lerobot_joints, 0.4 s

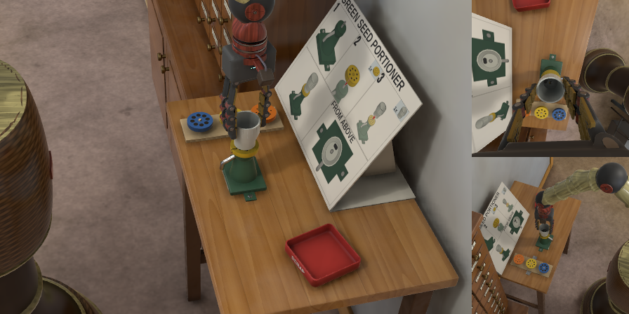R joints 4 24 28 93 0 35 -106, 599 -40 160, 0 0 -100, -98 -21 0, 56. Torso joints 252. Camera 325 -1139 1122, 17 71 -68, 98 -20 3
{"j1.pos": 3.9, "j2.pos": 23.6, "j3.pos": 28.1, "j4.pos": 93.0, "j5.pos": -0.4, "j6.pos": 35.0, "j7.pos": -105.6, "grip.pos": 43, "t1.pos": 252.1}

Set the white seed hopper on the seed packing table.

{"j1.pos": 3.9, "j2.pos": 23.6, "j3.pos": 28.1, "j4.pos": 92.7, "j5.pos": -0.2, "j6.pos": 35.8, "j7.pos": -155.1, "grip.pos": 35, "t1.pos": 252.2}
